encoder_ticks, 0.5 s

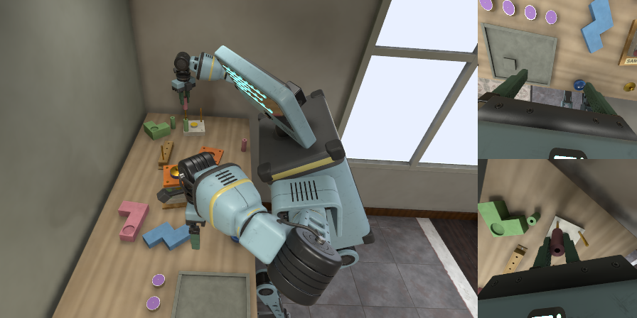R joints 129 59 -88 62 89 -101 44, 572 -530 971, 0 0 -100, -64 -77 0, 23. L joints 15 124 38 126 127 -85 50, 365 296 1058, 0 0 -100, 0 -100 0, 110. Torso joints 358. Base. Camera 275 786 1717, 0 -77 -64, -100 -5 7
3521,2714,1052,2757,3065,898,2546,23,2217,3459,2481,3483,3493,1084,2622,110,358,0,0,2048

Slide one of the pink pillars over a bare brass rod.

3508,2719,1054,2765,3064,911,2549,13,2217,3459,2481,3483,3493,1084,2622,110,358,0,0,2048
